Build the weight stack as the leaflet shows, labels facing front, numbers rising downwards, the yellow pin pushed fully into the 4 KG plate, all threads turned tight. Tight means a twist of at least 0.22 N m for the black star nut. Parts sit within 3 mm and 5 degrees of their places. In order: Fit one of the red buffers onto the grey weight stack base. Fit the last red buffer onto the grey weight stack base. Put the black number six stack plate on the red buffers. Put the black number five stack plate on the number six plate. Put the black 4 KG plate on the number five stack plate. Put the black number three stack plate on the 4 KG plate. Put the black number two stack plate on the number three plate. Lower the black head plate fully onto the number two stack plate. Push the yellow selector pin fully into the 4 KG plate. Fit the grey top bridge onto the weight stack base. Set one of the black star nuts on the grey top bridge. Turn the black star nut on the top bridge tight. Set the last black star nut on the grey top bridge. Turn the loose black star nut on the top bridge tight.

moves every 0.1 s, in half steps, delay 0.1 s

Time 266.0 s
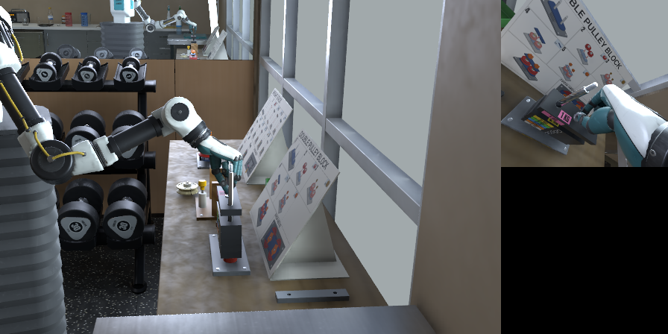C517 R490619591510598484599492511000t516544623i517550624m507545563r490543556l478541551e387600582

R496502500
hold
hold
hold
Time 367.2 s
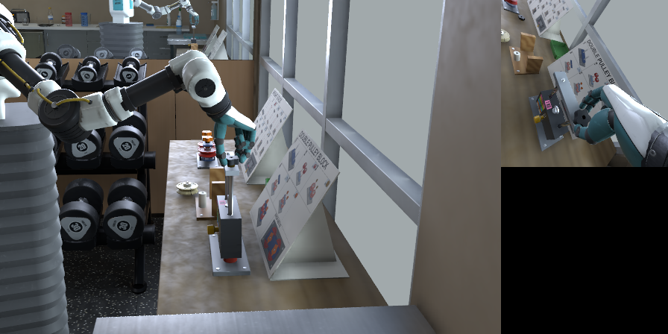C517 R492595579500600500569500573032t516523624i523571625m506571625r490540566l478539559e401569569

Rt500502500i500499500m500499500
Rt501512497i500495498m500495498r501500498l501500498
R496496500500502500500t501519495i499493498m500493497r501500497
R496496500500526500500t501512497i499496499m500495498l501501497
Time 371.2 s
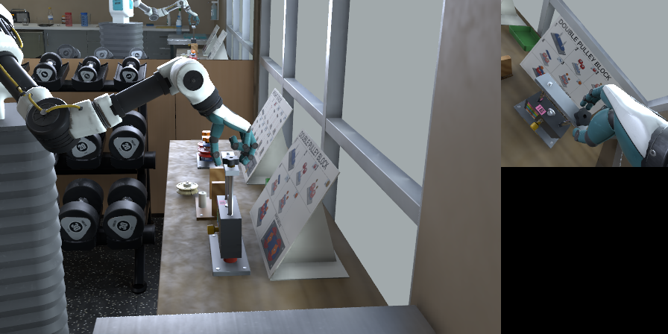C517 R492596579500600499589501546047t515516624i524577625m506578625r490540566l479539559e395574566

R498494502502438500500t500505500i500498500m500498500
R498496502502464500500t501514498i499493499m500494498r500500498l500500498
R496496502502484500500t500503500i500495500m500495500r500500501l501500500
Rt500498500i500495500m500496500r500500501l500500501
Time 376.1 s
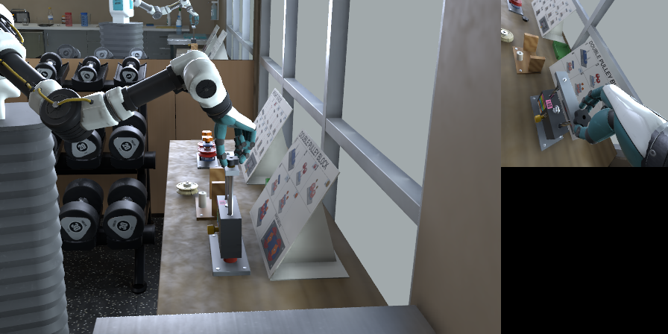C517 R492596579500600500567500575033t515523624i524571625m506571625r490540565l479539559e402569570

Rt503530489i499487496m500486495r500500497
Rt503528490r500500497l501501498
R498494504500506500500t502525491i499490497l500500498
R498494504500532500500t502523493i498491498m499489496r500500497l500500498
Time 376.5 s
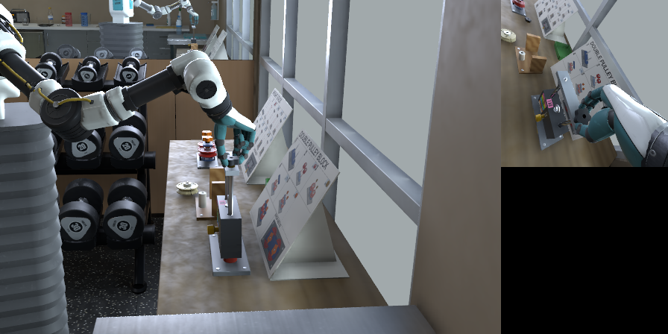C517 R492596579500600500566500575024t515528624i524566625m506567625r491540562l479540556e402569570

R498496504500564500500t502520494i498493498m499491497r499500497l500500498
R498496502500588500500t502518495i498495499m500492498l500501498
R498496502500598500500t502515496i499495499m501494498r500501498l500501498
R500496502500608498500t502513497i499496499m501495498
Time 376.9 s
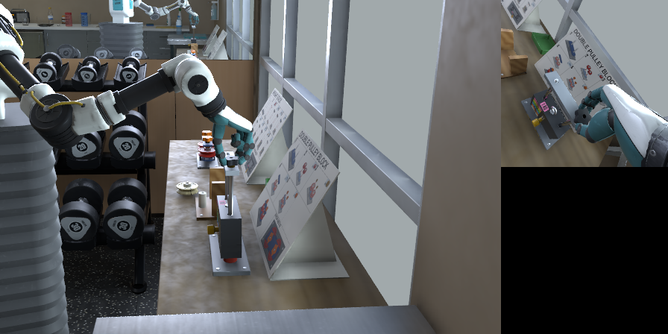C517 R492596579499600500587501549025t514527624i524567625m505567625r490540558l479540553e396572566

R500496504500614498500t502511497r500501499l500501499
R498496502500620498500i499496499r499501499l500501499
R498496502498624500500
R498496502498626500500t502513497i499495499m500493498r500502499
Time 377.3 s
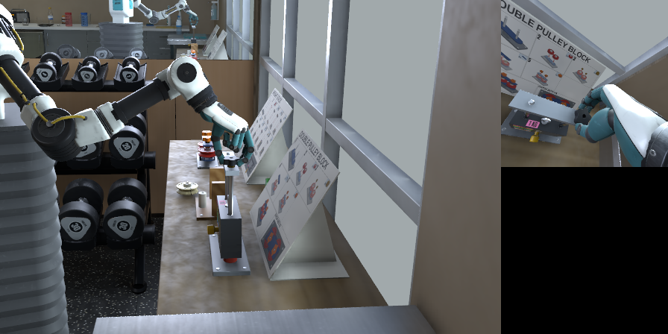C517 R492596579500600501598500479026t515527624i524568625m506568625r490541557l478541552e396582575

R498496502498624500500t501515496i499494499
R498496502498622500500t502516496m500492498
R496496502498622502500
R496496502498610502500t503515496
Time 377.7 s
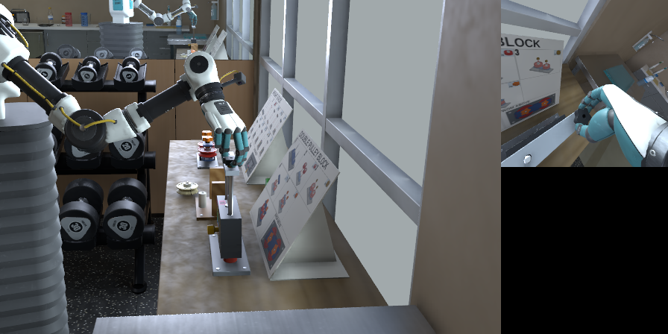C517 R492596579500600501552501414025t514527624i524567625m506567625r490543556l478542551e406584599

R496496502498596500500
R496496502498568500500t501507499i499497500m500496499
R496496502498536500500t499500500i500499500m500499500
Rt500498500i500502500m500502500
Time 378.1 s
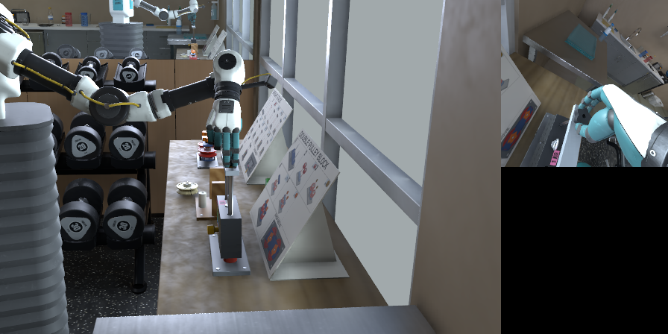C517 R492596579500600500491500400025t515527624i524568626m506568625r490543556l478542551e417571611

Rt500496500i500504500m500504500
Rt501490500i500510500m500510500r500499502l500499501
Ri499510500m500510500r500497503l500500503
Ri499506500m500505500r500498506l500499503
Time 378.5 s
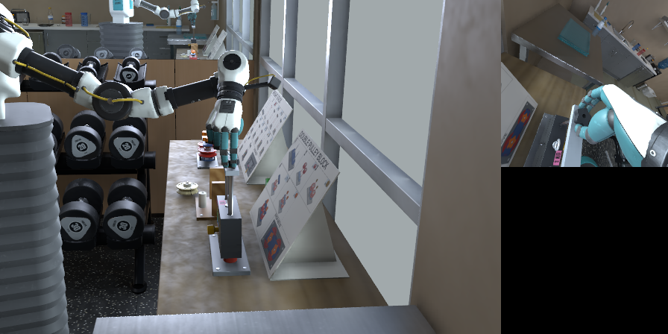C517 R492596579500600500486500401035t514522624i525573626m506573626r490543556l478542551e417569612

Rt500498500i499501500r500499504l501498506
R496496500500496500500
R496494500500470500500r500500502l500500503
R496494500502440500500r500500502l500500502
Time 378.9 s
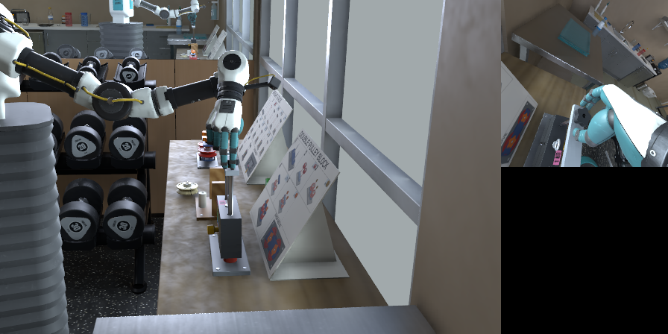C517 R492596579500600500487500401047t515516624i524578626m506578625r490540562l479539557e417569612

R496496500502410500500r500500502
R496496500500390500500r500500502
R496496500500378498500r500500502
R498496500500372498500r500500502
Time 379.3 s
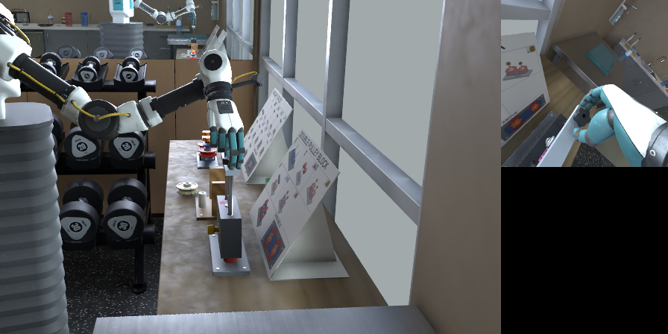C517 R492596579499600500538501407047t515516624i523578626m506578625r490540564l478539559e409582603

R498496502500372500500
R498496502500372500500
R498494504502378500500
R498494504504384500500
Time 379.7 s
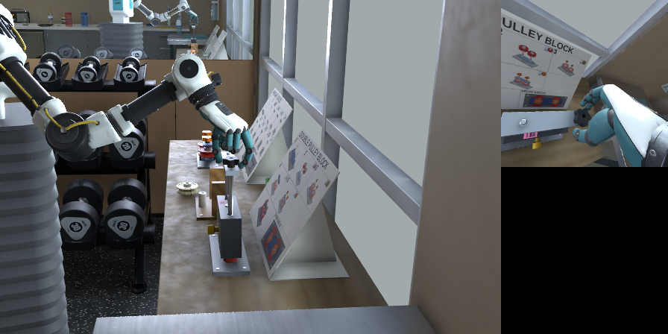C517 R492596579499600499594500467047t515516624i523578626m506578625r490540566l479539559e397584579

R498494504504390500500
R498496502504398498500
R500494500504402498500t500501500i500498500m500498500
R500494500502418498500t500505500i500494500m500495500
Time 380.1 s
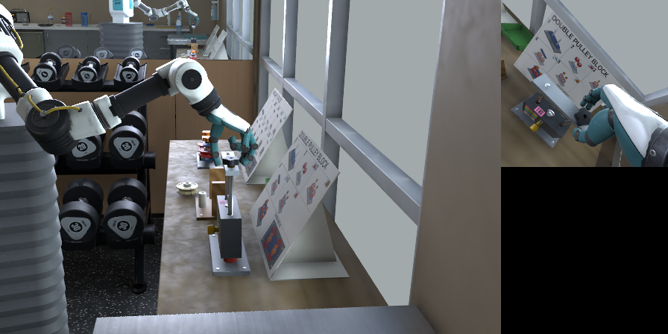C517 R491596579499600499592501540047t515516624i523578626m506578625r490540566l479539559e395574566

R500494502502440500500m500495500
R498496504500466500500t500505500i500494500m500495500
R496496504500484500500t500504500i500494500m500495500
Rt500504500i500494500m500495500
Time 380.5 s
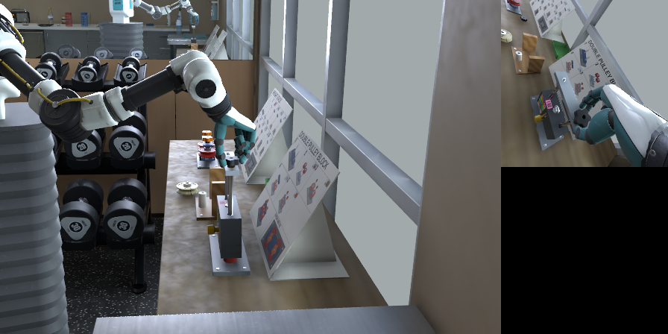C517 R492596579500600500567500574036t515521624i523572626m506572625r490540566l479539559e402569570

Rt500504500i500493500m500495500
Rt501500500i500494500m500497500
R498496500500502500500t500501500i500498500m500498500
R498496500500514500500t501513497i499494498m500493497r500500499l500500499
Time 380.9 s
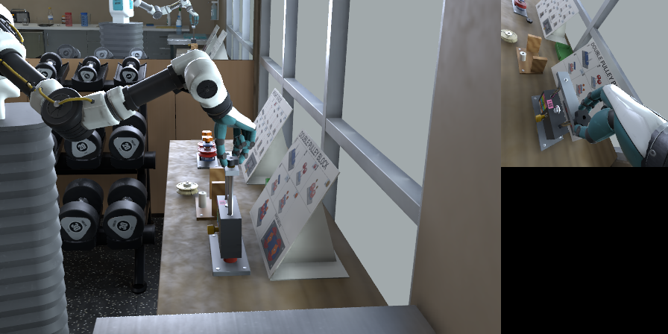C517 R492596579500600500565500576029t515523625i524565626m506569626r490540566l479539559e402569571

R496496498500534500500t502525493i498489496m500489495r500500497l501500497
R496496498500556500500
R496496500500572500500i498488496m499489496r500500497
R496496500500580500500t503524492i498486495m499487495r500500497l500500498
